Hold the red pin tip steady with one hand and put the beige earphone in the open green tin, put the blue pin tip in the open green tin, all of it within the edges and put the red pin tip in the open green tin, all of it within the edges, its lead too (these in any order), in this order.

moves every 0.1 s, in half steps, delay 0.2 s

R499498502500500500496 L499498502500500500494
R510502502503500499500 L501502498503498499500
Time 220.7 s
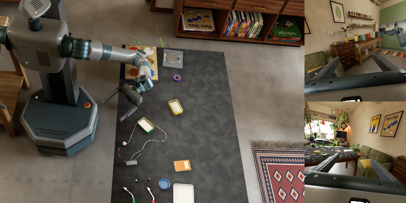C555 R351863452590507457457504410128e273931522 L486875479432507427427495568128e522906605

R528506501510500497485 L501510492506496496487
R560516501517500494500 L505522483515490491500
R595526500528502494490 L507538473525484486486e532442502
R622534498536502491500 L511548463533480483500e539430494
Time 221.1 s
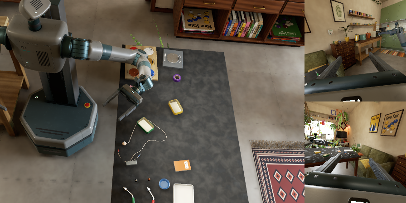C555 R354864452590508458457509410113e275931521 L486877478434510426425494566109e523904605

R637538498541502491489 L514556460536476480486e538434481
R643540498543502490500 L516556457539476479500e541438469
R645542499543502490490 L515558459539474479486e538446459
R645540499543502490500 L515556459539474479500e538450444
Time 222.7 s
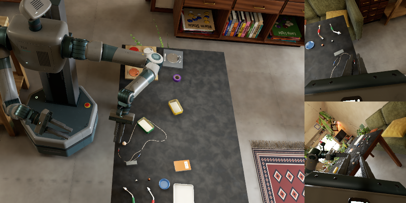C555 R441898454593523470466583456037e336940521 L497913453491584446401498514014e543867564

R628580520539502490491e513478473 L500562494503496497500
R625582521541500491500e516470466 L499542497
R624580518541500491500e523462460
R598566514533502492500e512458455
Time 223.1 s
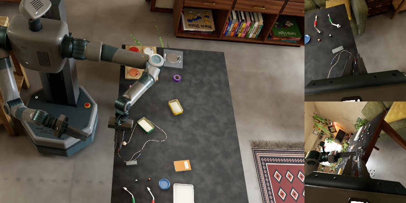C555 R461911457594524474470592476020e339937518 L498924451494587450401500511014e543864559

R561540510e493458448
Re473458444
Re461456441
R500502500503500499492e463452442
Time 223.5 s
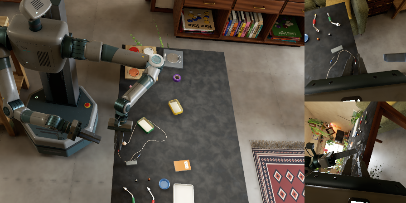C555 R474919459594524477473596489020e339932511 L497926451494586450401500511014e543864559

R528520505510498497500e495454455
R565540509521500496500e539466479
R582550512526500494497
R575546511524500495500
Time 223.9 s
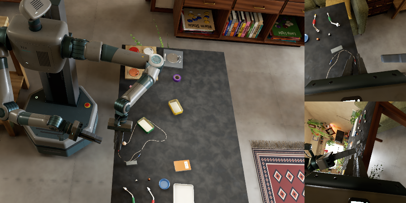C555 R478922460595524478474596494012e337925504 L497925451494586450401500511014e543864559

R550530510517500496500
hold
hold
hold
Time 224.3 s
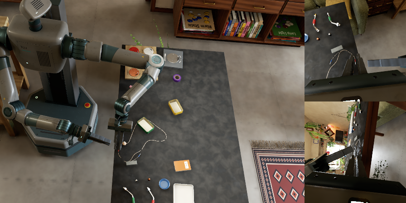C555 R488928461595524481476597505008e345924505 L497925451494586450401500511014e543864559

R499498502
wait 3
R498496504
R498494506 L497496503
hold
hold
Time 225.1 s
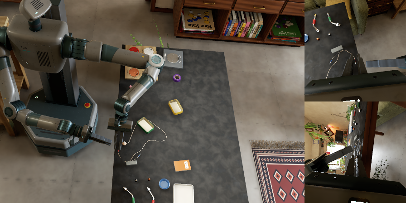C555 R488928461595524481476597505008e346924505 L497925451494586450401500511014e543864559

L498496504
R497498501
hold
hold
L499504502
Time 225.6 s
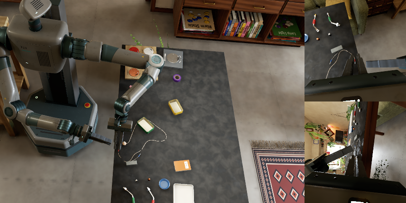C555 R488928461595524481476597505008e346924505 L497925452494586450401500511014e543864559

L502514501
L504532500
L505544498
L505546498
L504542502
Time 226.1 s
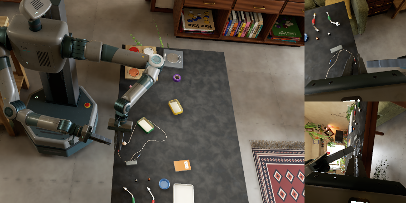C555 R488928461595524481476597505008e345924505 L498928451494587450401500511014e543864559

L502530501e498506495
L499518502
L499508502
hold
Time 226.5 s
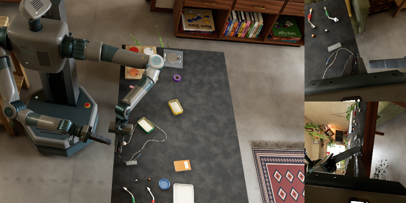C555 R488928461595524481476597505008e345924505 L498935451494587450401500511014e543865558

hold
hold
hold
L497498501
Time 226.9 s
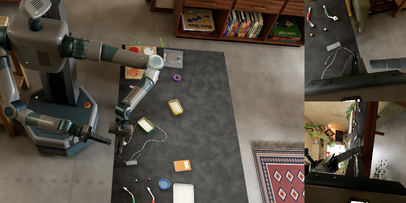C555 R488928461595524481476597505008e345924505 L499936451494586450401500511014e543865559

L497500501500500500496
hold
L499500502500500500496
L499500502500500500497
hold
L499500502500500500497
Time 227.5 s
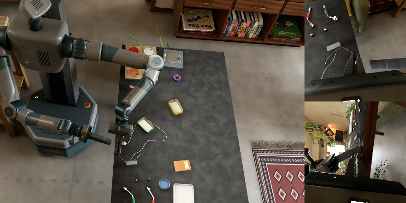C555 R488928461595524481476597505008e345924505 L498936451494586450401500511004e543865558

hold
hold
hold
Re496486483
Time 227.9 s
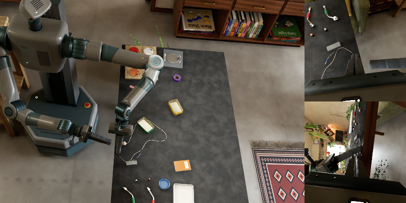C555 R488928461595524481476597505008e345923505 L498936451494586450401500511002e543865558

Re489472469 L499500502500500500505
Re482460458
Re483454456
R501498503e490456461 L499498502
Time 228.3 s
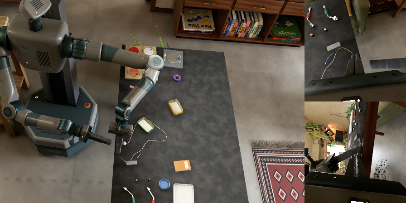C555 R488928461595524481476597505008e344921502 L498936451494586450401500511002e543866559

R506502502e500466474 L497492501
R514508502e514476486 L495486502500504500500
R526514500e530482495 L490478503500510500500
R535518499e539480499 L486474503500514500500
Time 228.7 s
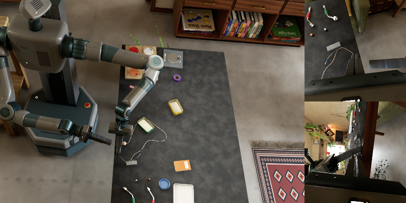C555 R490929461595524481476597505008e343916498 L498935451494587450401500512002e543866559

R539520499e546478499 L483478504500514500500
R536518497e544476498 L486482503500512500500
R531512498e538474496
R523508496e531472493
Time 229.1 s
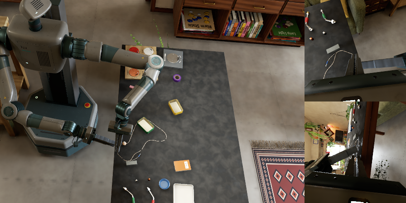C555 R495932461595524481477597505008e349913498 L496932451491587451402500518002e543866559

R516502498e523472490
R509502499e516478492
Re511484494
hold
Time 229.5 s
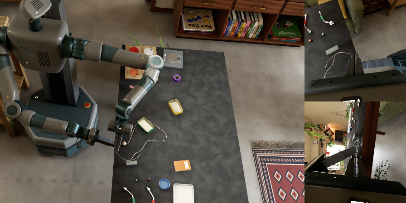C555 R498933460595524481476597505008e352909497 L496932451490587451402500520002e543866559

hold
R498496504
L497498501
hold
L497498503
L498502506
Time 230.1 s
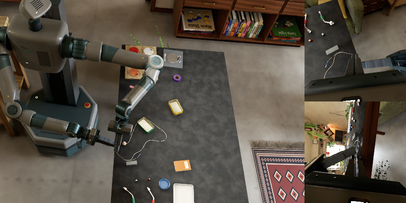C555 R499933460595524481476597505008e353909496 L496932451490587451402500520002e543866559

R498498504500500500497 L497502507
hold
R499498502500500500497
R499496502
hold
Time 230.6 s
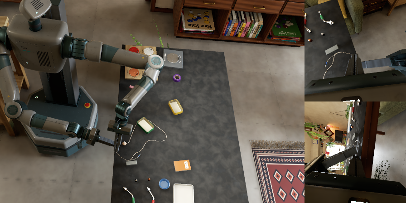C555 R499934460595524481476597505001e353909497 L496933452490587451402500520002e543866559

hold
L498498504500500500510
hold
hold
hold
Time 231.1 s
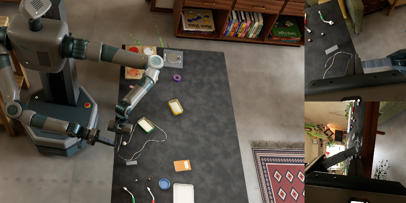C555 R499934460595524481476597505001e353908496 L496933452490586451402500520012e543867560

L497494501
L496484498
L500470500498504499500
L507456505495510502503
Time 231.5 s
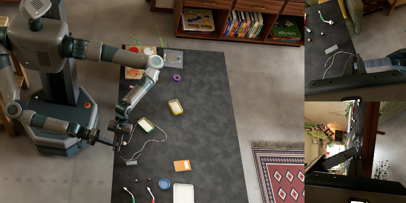C555 R499933460595524481476597505001e353908496 L496932452490586451402500520012e543866559

L518448518490518504507
L529448535482528508500
L540452551477536510504e476602611
L544456561474542511500e469598617
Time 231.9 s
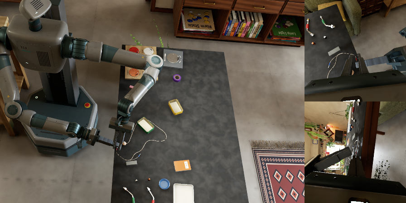C555 R499933460595524481476597505001e353908496 L498925453484584448404499528019e542874567

L544464561472544510503
L539480557472544510500
L532498548474540511500
L522512535480532511500
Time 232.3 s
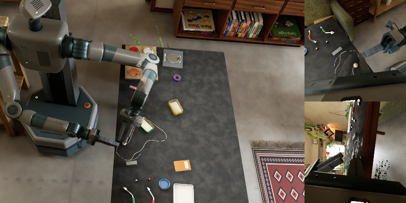C555 R499933460595524481476597505001e353908496 L505920463467575442413499549026e537889584

L512516522486524507500
hold
hold
hold
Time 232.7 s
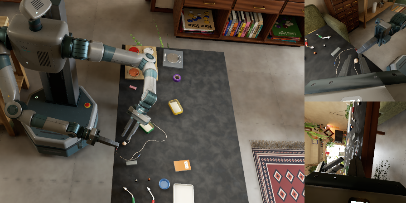C555 R499933460595524481476597505001e353908496 L508922467455567442421500561026e533896589

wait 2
L498504499
L495510496503500499500
L492520493506500496500
L491528490507500494500
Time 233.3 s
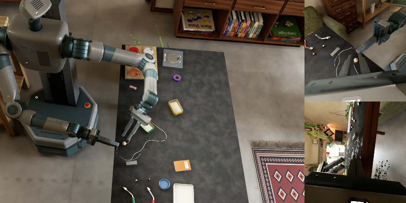C555 R499933460595524481476597505001e353908496 L508923467454567442422500562026e533896589

L489532489507500492500
L489532489
L490526492504500495500
L493522495
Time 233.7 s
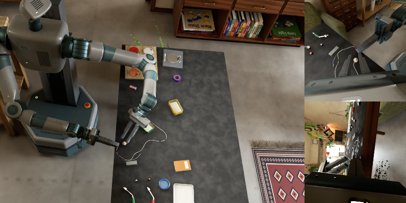C555 R499933460595524481476597505001e353908496 L506928465456571445422500562026e534894586

L494516498
L496512498
hold
hold
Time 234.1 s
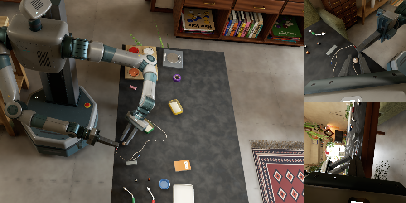C555 R499933460595524481476597505001e353909496 L506931464457572446422500562026e534894585

hold
hold
L497498501500500500495
hold
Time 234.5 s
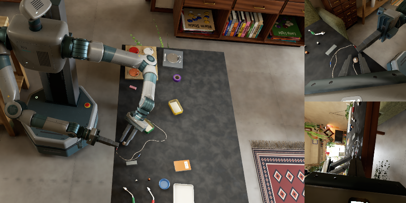C555 R499933460595524481476597505001e353908496 L505932464457572446422500562026e534894585

L497496501500500500495
hold
L499496502500500500495
hold
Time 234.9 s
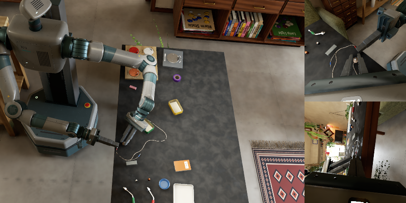C555 R499933460595524481476597505001e353908496 L505932464457572446422500562017e534894585

L499498502500500500497
hold
L497498501500500500497
hold
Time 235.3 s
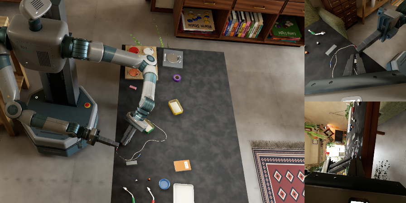C555 R499933460595524481476597505001e353908496 L505932464457572446422500562009e534894585

L499494502
L502486505
L504472510
L508452516498498499500
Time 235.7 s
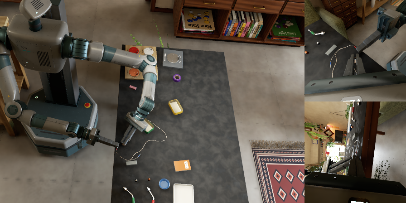C555 R499933460595524481476597505001e353908496 L506932464457572446422500562007e534894584

L513438521498496499500e503488514
Re503496499 L522440524500486500500
L529450525500476500500
L534466527500466500500
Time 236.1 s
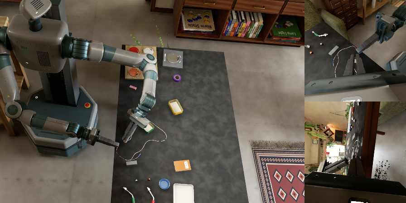C555 R499933460595524481476597505001e353909496 L508924466458572444420501560007e535893587

L539478527500458500500
L541486527500454500500
L543490528500452500500
L542490530500450500500
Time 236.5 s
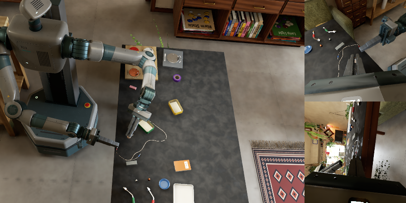C555 R499933460595524481476597505001e353908496 L514920470470572437410500543007e532895594

L544490531498450499500
L543490533498450499500
L544490531498450499500e480516533
L544490531500450500500e484514528
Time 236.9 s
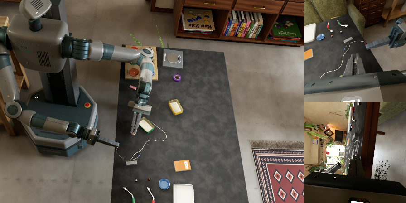C555 R499933460595524481476597505001e353908496 L520919475488572432402500517007e528898601

L543490533500450500500e485514522
L542492534500452500500e485516515
L544492535500452500500e487516512
L544492535500452500500e488516508
